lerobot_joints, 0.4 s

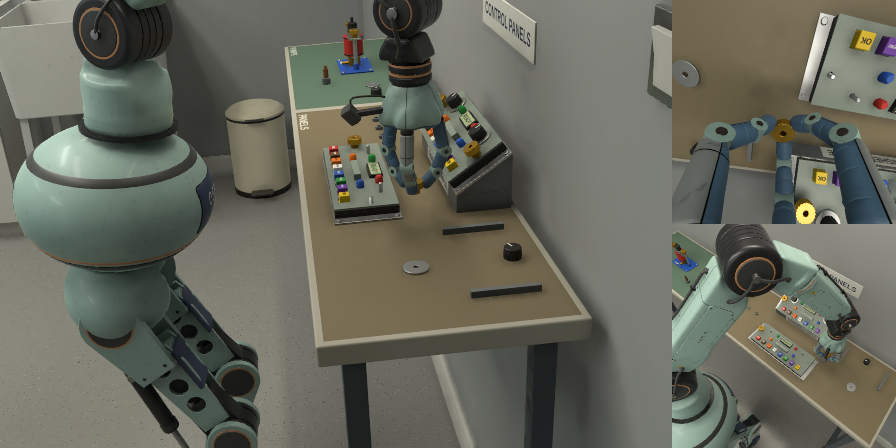R joints 32 29 106 5 39 -106, 403 -256 69, 0 -1 -100, 33 94 0, 19, tips 0 -18 146, 15 8 146, -15 9 146. Torso joints 290. Base. Camera 231 -1361 542, 4 90 -43, 99 -8 -7
{"j1.pos": 31.5, "j2.pos": 28.7, "j3.pos": 105.7, "j4.pos": 5.4, "j5.pos": 39.5, "j6.pos": -106.2, "grip.pos": 13, "thumb_x.pos": 0.0, "thumb_y.pos": -17.6, "thumb_z.pos": 146.0, "index_x.pos": 14.7, "index_y.pos": 8.0, "index_z.pos": 145.9, "middle_x.pos": -15.1, "middle_y.pos": 8.8, "middle_z.pos": 146.4, "t1.pos": 289.5, "forward.pos": 0.0, "left.pos": 0.0, "turn_left.pos": 0.0}

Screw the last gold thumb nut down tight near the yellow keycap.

{"j1.pos": 31.0, "j2.pos": 22.7, "j3.pos": 117.1, "j4.pos": 6.3, "j5.pos": 34.3, "j6.pos": -143.7, "grip.pos": 3, "thumb_x.pos": 0.0, "thumb_y.pos": -7.7, "thumb_z.pos": 141.8, "index_x.pos": 1.9, "index_y.pos": 0.9, "index_z.pos": 139.1, "middle_x.pos": -2.1, "middle_y.pos": -0.2, "middle_z.pos": 139.4, "t1.pos": 289.5, "forward.pos": -0.1, "left.pos": 0.1, "turn_left.pos": 0.0}
